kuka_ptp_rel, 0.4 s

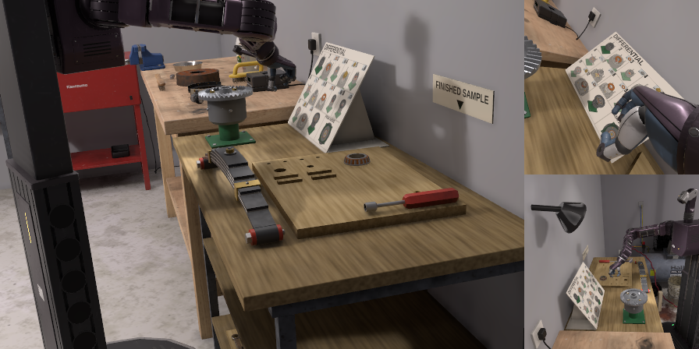R joints 78 35 -98 99 36 -52 75, 575 -51 185, 11 11 -99, 97 19 13, 22, tips 13 13 92, 14 59 92, 5 37 63, -8 34 56, -18 32 51. Torso joints 788. Base. Camera -438 -1552 514, 50 81 -31, 84 -54 -7

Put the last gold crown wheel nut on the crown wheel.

PTP_REL {A1 2.08, A2 9.42, A3 -1.22, A4 -2.15, A5 6.01, A6 3.29, A7 -5.16}
GRIP(17.0)
SET_thumb({thumb_x 0.6, thumb_y 1.3, thumb_z -0.1})
